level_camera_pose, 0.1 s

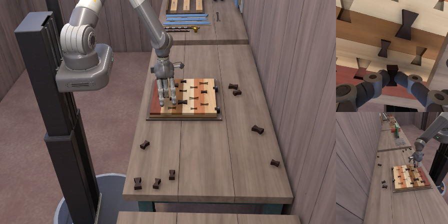R -57 988 1482, 1 100 -7, 14 -8 -99, 5, tips 0 -15 175, 30 95 176, 0 13 177, -30 97 176. Base. Camera 1077, -3 60 80, 100 4 0
R486747620501600493514492401005t500500500i500500500m500500500r500500500 B500500500

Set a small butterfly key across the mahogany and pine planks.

R484747635500600492504492400000t500507497m500488495
